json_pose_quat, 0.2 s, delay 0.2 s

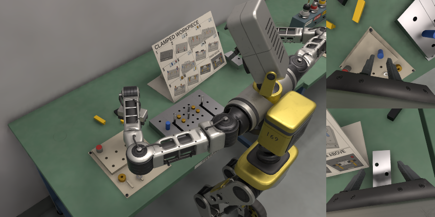R 432 -428 56, 50 -1 -87, -2 -100 0, 93. L 405 327 91, 0 -1 -100, -90 -43 0, 35. Base. Camera -303 875 1185, 48 -48 -74, -71 -71 1
{"right": {"position": [0.432, -0.428, 0.056], "rotation": [0.001, 0.966, -0.010, 0.258], "gripper": 0.093}, "left": {"position": [0.405, 0.327, 0.091], "rotation": [0.002, 0.845, -0.534, 0.001], "gripper": 0.035}, "base": [0.000, 0.000, 0.000]}

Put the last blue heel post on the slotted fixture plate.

{"left": {"position": [0.406, 0.328, 0.086], "rotation": [0.000, 0.846, -0.533, 0.001]}}
